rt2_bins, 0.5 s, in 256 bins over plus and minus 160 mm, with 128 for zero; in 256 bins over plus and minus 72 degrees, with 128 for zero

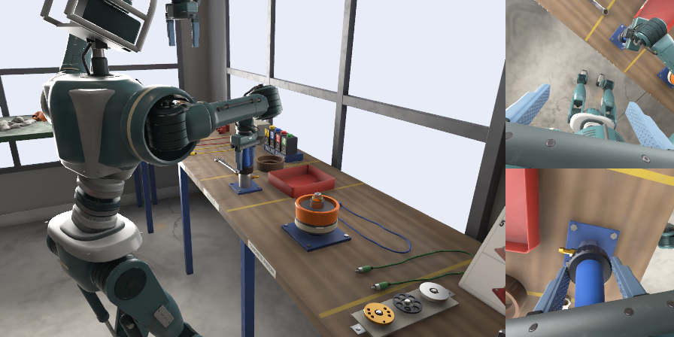R 536 -27 98, 0 0 -100, -100 -1 0, 59. L 397 124 531, 0 0 -100, 0 -100 0, 110. Base. Camera -443 -896 568, 71 61 -35, 65 -76 0

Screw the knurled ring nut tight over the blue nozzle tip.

0 128 128 128 128 129 30 132 128 128 128 128 128 128 0 128 128 128
